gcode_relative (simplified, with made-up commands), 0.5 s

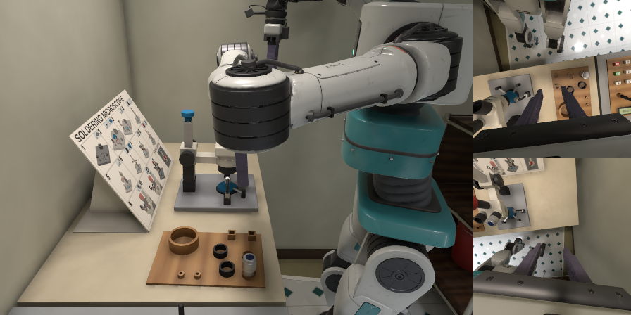R 389 -259 318, 0 1 -100, 8 -100 -1, 58. L 346 182 180, -8 -4 -100, -32 95 -2, 48. Base. Camera 164 805 535, 27 -86 -43, -95 -32 3

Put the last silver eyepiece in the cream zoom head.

T2 G91 G1 X-27.7 Y102.7 Z-60.7 A-3.5 B12.2 C-14.6 S48.4
